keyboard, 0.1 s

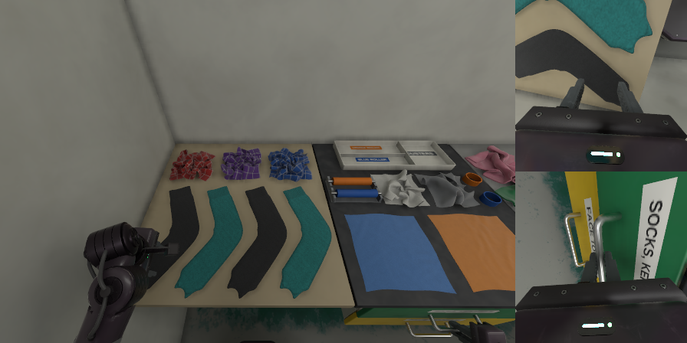R 595 794 108, 0 82 57, 0 -57 82, 12. L -276 577 229, -6 97 25, -5 25 -97, 56. Base. Head 0 46. Camera 1470, 0 72 70, 100 0 0

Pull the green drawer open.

R> s12 x12
